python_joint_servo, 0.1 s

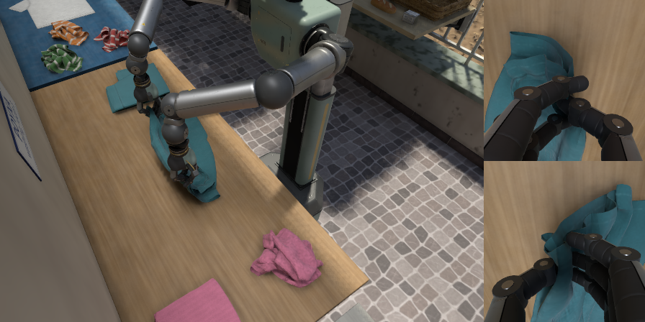R joints 109 26 -122 86 -68 19 -31, 593 -188 963, -2 0 -100, -100 0 2, 1, tips 0 -7 143, 23 11 146, 0 12 146, -23 11 146. L joints 105 22 -118 73 -72 19 -40, 636 191 963, 0 0 -100, 100 -1 0, 0, tips 0 1 140, 23 14 139, 0 -15 148, -23 10 140. Torso joints 757. Base. Camera 856 879 1898, -35 -53 -77, -83 56 -1
right.servo_j([1.900, 0.458, -2.121, 1.501, -1.193, 0.332, -0.545])
right.gripper.move(0.001)
right.move_thumb(0.000, -0.007, 0.143)
right.move_index(0.023, 0.011, 0.146)
right.move_middle(0.000, 0.012, 0.146)
right.move_ring(-0.023, 0.011, 0.146)
left.servo_j([1.827, 0.388, -2.062, 1.270, -1.263, 0.336, -0.702])
left.gripper.move(0.000)
left.move_thumb(0.000, 0.001, 0.140)
left.move_index(0.023, 0.014, 0.139)
left.move_middle(0.000, -0.015, 0.148)
left.move_ring(-0.023, 0.010, 0.140)
torso.move(0.757)
base.move(0.000, 0.000, 0.000)

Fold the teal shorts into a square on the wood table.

right.servo_j([1.915, 0.461, -2.116, 1.512, -1.204, 0.335, -0.540])
right.gripper.move(0.000)
right.move_thumb(0.000, 0.004, 0.137)
right.move_index(0.023, 0.012, 0.146)
right.move_middle(0.000, -0.003, 0.140)
left.servo_j([1.849, 0.394, -2.075, 1.292, -1.260, 0.351, -0.690])
left.move_thumb(0.000, -0.018, 0.126)
left.move_middle(0.000, 0.008, 0.138)
left.move_ring(-0.023, 0.014, 0.138)
torso.move(0.758)
